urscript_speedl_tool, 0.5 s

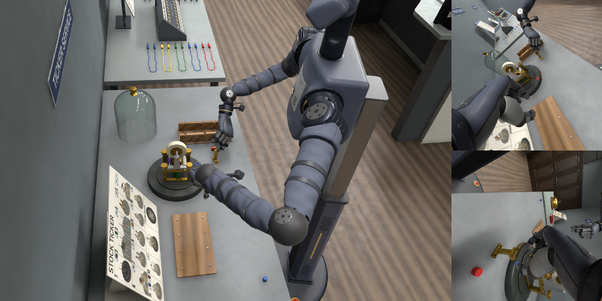R 56 1212 1270, -50 82 -28, 48 0 -88, 24, tips 15 20 124, 15 74 125, 7 44 74, -10 40 66, -21 40 59. L 12 1069 887, 0 100 0, 16 0 -99, 15, tips 15 -25 124, 15 -68 126, 6 -43 74, -10 -40 66, -21 -39 60. Base. Camera 1311, 5 70 71, 100 -8 0

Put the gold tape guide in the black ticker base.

speedl(in_tool([0.031, 0.001, 0.039, 0.01, 0.00, 0.01]), a=5) # right
rq_move(191) # right
set_thumb([0.000, 0.000, 0.000]) # right
set_index([0.000, 0.000, 0.000]) # right
set_middle([0.000, 0.000, 0.000]) # right
set_ring([0.000, 0.000, 0.000]) # right
set_little([0.000, 0.000, 0.000]) # right
speedl(in_tool([0.000, 0.000, 0.000, 0.00, 0.00, 0.00]), a=5) # left
rq_move(215) # left
set_thumb([0.000, 0.000, 0.000]) # left
set_index([0.000, 0.000, 0.000]) # left
set_middle([0.000, 0.000, 0.000]) # left
set_ring([0.000, 0.000, 0.000]) # left
set_little([0.000, 0.000, 0.000]) # left
set_base([0.000, 0.000, 0.000])
